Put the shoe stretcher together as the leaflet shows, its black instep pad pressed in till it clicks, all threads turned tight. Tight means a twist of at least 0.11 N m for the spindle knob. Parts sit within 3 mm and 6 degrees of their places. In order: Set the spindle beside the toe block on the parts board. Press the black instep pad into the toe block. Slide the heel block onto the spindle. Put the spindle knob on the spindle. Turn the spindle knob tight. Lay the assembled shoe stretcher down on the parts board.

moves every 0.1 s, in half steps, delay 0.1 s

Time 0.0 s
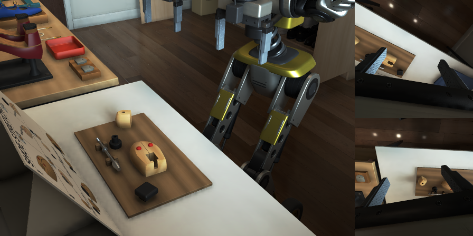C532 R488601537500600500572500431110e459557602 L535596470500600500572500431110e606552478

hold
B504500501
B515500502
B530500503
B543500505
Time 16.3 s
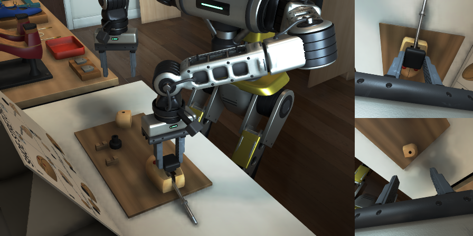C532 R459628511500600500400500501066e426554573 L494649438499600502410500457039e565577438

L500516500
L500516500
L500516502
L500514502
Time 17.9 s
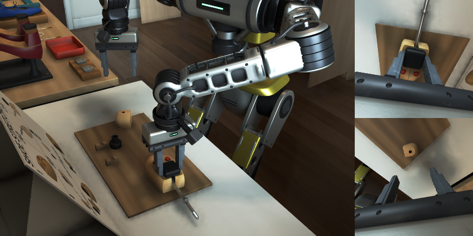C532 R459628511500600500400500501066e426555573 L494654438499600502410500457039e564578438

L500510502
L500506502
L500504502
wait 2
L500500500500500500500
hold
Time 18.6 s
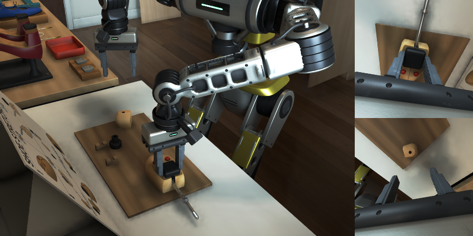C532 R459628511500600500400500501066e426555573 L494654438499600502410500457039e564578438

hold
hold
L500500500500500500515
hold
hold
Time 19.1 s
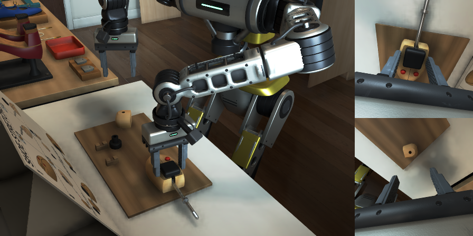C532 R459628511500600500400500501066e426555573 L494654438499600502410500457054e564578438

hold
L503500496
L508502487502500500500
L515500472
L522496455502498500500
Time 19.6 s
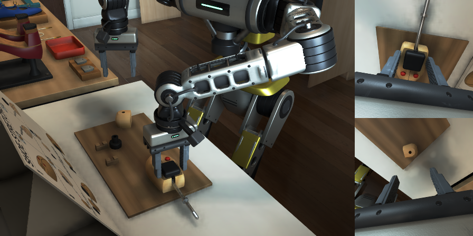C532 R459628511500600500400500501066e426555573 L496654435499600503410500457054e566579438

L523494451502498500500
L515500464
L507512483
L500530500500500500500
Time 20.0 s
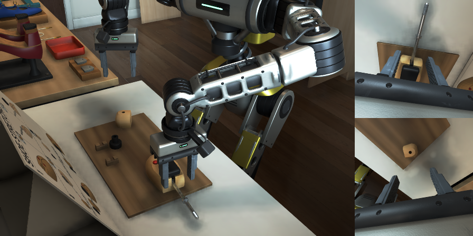C532 R459628511500600500400500501066e426555573 L500654427499600504410500456054e569580437

L497540508
L497536508
L497522506
L500510502
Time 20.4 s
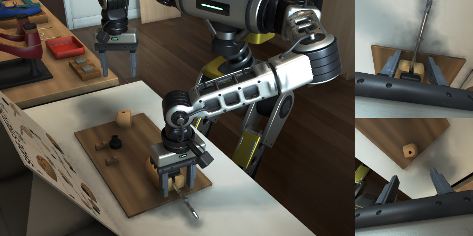C532 R459628511500600500400500501066e426555573 L499661429499600504410501456054e567584437

hold
hold
L500500500500500500460
L500500500500500500460
L500500500500500500460e494490501
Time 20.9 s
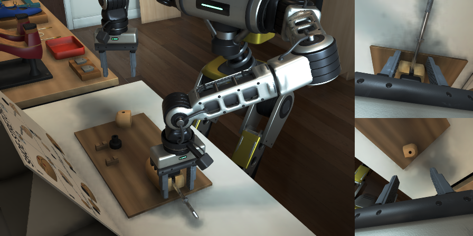C532 R459628511500600500400500501066e426555573 L499662428499600504410500456033e567584437

L500500500500500500483e494490501
hold
hold
hold
L500494500
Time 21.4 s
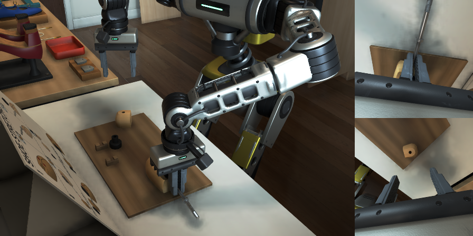C532 R459628511500600500400500501066e426555573 L499662428499600504410500456007e567583438

L500488500
L498468500
L498450500
R502504500 L500442502502498500500
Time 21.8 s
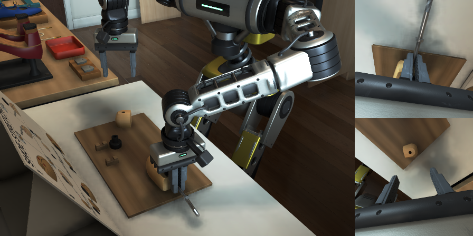C532 R459628511500600500400500501066e427555573 L499659428499600503410501456007e567581438

R502506498500500500497 L499448506500494500500
R500508498 L494464513494480497500
R501510496 L490480521491464494500
R501510496 L489488528488450490500
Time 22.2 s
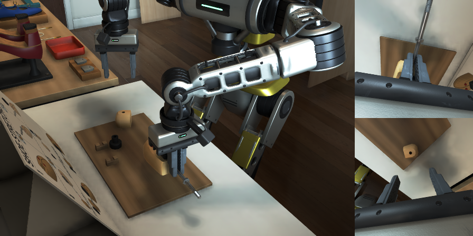C532 R459629510500600500400500501063e426555572 L498648430500600500416500446007e567576438

R501508496 L490490533486440487500e455476510
R499508496 L491490537488438486500e451474514
R501510496 L494490535491438484500
R501510496 L494490535491436482500
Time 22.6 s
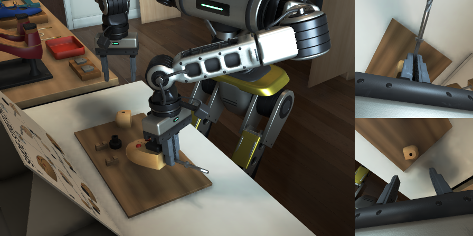C532 R459631510500600500400500501063e426556570 L496646438513599493447501415007e557571441

R501508496 L493488537493436481500
R500508498 L495488538497438481500
R500510498 L497490538499438482500e458498517
R501510496500500502500 L499488538500436480500e465498516
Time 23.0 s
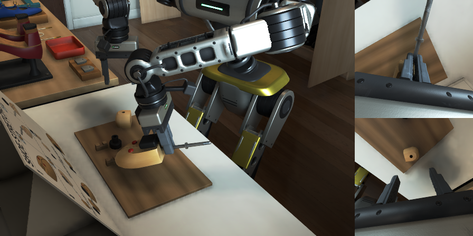C532 R459633509500600500400500501063e426557569 L495644446530595499494501400007e547570445

R501508496 L497486538502436480500e469504513
R501508496 L497488538505438481500e478510508
R501508496 L499488538507438481500e487512504
R501508496 L499486540509438483500e498512498
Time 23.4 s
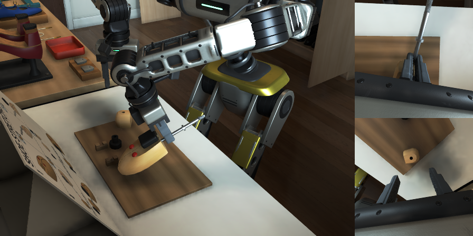C532 R459635508500600500400500501063e426557568 L495641453540590516536501407007e542572447

R501508496 L499486538513438484500e509510494
R501508496 L500486536515436486500e516506489
R501510496 L498486536515436486500
R501508496 L496484536516438489500
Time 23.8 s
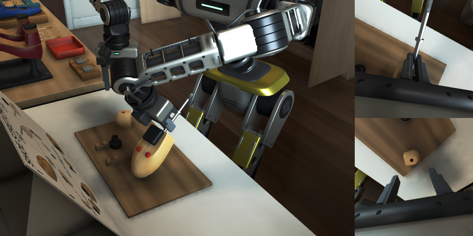C532 R459637507500600500400500501063e426558566 L495638463535581547579501439007e545574445

R501508496 L496484534518438491500e553520475
R501508496 L496484532519438493500e570530472
R501510496 L499484530521436496500e580530474
R501510496 L497482528520436500500e591532478
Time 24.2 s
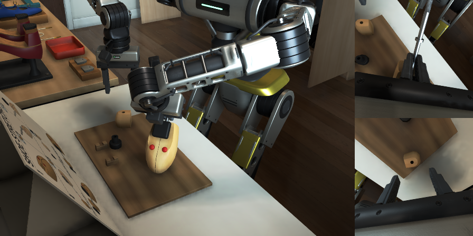C532 R459639506500600500400500501063e426559565 L494635470516572568597501477007e555578440

R500508498 L497482526520438502500e594530484
R500508498 L498482522522438504500e595520493
R501510496 L498482520521436506500e602518500
R501508496 L501480518519436507500e600512508
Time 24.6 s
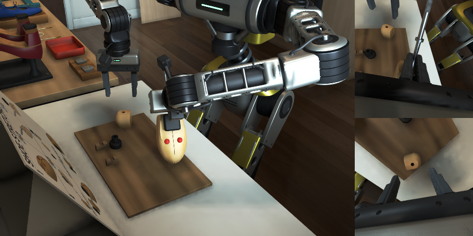C532 R459641505500600500400500501063e426560564 L493632476479559578597501526007e575584437

R501508496 L501480514517438509500
R500508498 L502484513514442511500
R501508496 L504486509512448510500
R501506496 L503488505508464510500
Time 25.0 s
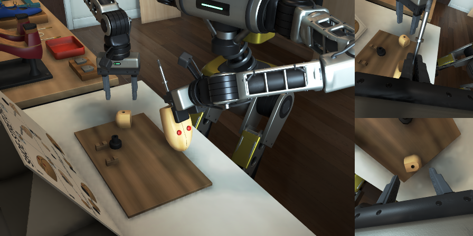C532 R460643505500600500400500501063e426561562 L493627480437545563571500571007e600587441

R500504498 L502492502505480507500
L500496500502492502500
hold
hold
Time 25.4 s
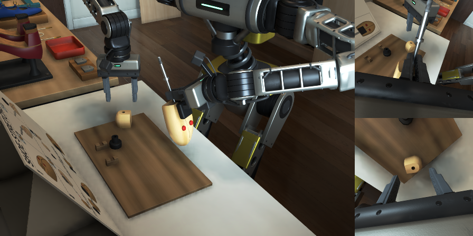C532 R460644504500600500400500501063e427561562 L494626480427540555560500580007e604587443

hold
R500508500
R500518500
R500538500
R500554500
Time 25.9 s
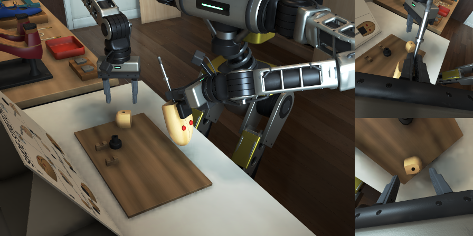C532 R460646504500600500400500501063e426562561 L494626480427540555560500580007e604587443

R500562500
R500560500
R500544502
R500524500498502500500
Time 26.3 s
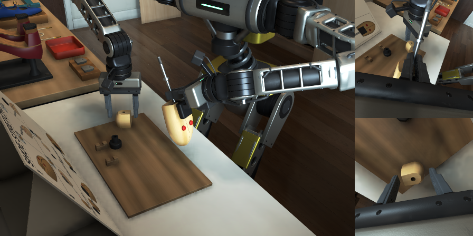C532 R460660504500600500400500501063e426570557 L494626480427540555560500580007e604587443

hold
R500502500
hold
hold
R500500500500500500460
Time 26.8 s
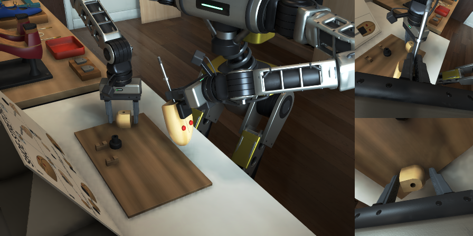C532 R460662504500600500400500502063e426571557 L494626480427540555560501580007e604587443

R500500500500500500460
R500500500500500500460
R500500500500500500490
R500490500500500500490
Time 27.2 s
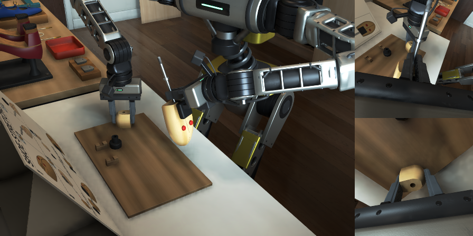C532 R460662504500600500400500502043e426571557 L494626480427540555560500580007e604587443

R500474500500500500490e503480507
R502450498500492498500e501470516
R505424497498480498500e502464523
R512414490495458495500e502466525
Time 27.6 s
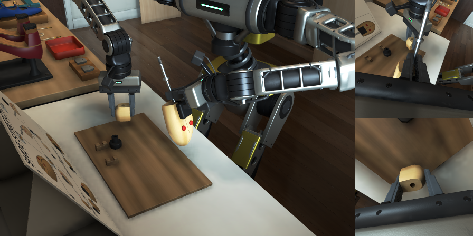C532 R460651504501600499400501495043e426565560 L494626480427540555560501580007e604587443

R519422485493434493500 L502500500
R524430480491420494500
R526432478487416494500
R526432478485416495500
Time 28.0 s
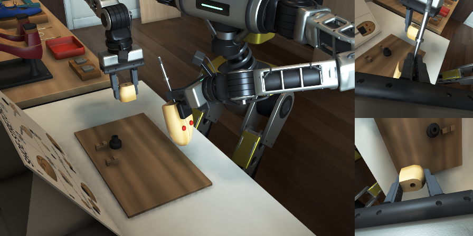C532 R465634499508599494419503442043e426562564 L494626480427540555560500580007e604587443

R526434478483414495500
R526434478482414497500e502494500
R526434478480416498500e504492499
R529432477478416500500e503496494
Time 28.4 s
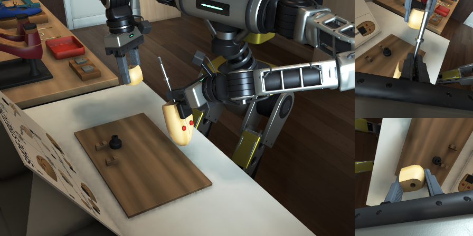C532 R470621495515598488463495407043e426561564 L494626480427540555560500580007e604587443

R529432477475416502500e504500491
R531434477473416503500e504500489
R531434477471418505500e505502485
R531436477471420505500e505502483
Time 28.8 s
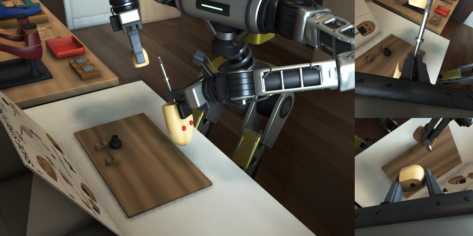C532 R477604490524595481533473409043e427561561 L494626480427540555560501580007e604587443

R531442477470420507500e508500479
R528458479474434508500
R523478484483456505500
R512494490489478502500
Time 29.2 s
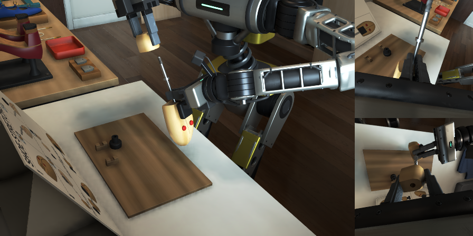C532 R484595485530592477572462442043e429561557 L494626480427540555560501580007e604587443

R505500497496492499500
hold
hold
R506506503
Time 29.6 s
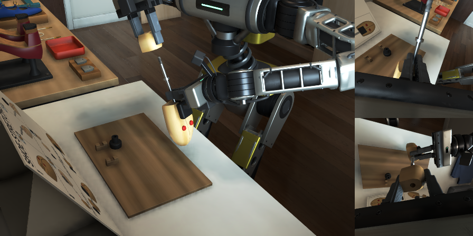C532 R484595485532592476574461445043e429562556 L494626480427540555560500580007e604587443

R511514504
R513520504498500498500
R514522502
R510522500
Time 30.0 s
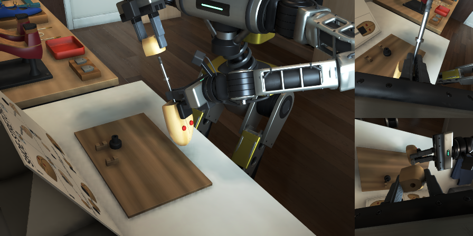C532 R487599485532591476573459445043e428564556 L494626480427540555560500580007e604587443

R509522496
R510528492
R514536490
R514540490
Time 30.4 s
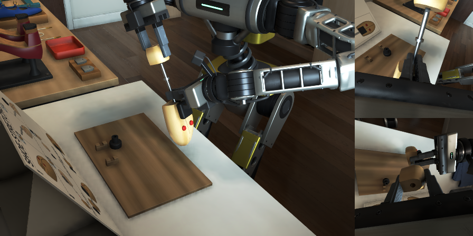C532 R489604484532591476573459445043e428565555 L494626480427540555560500580007e604587443

R514540488e504508487
R512532492
R507520495
R504510499
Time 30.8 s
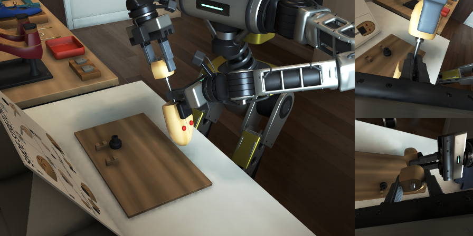C532 R492612482532591476573459445043e429568551 L494626480427540555560500580007e604587443

hold
hold
hold
R500500500500500500517
hold
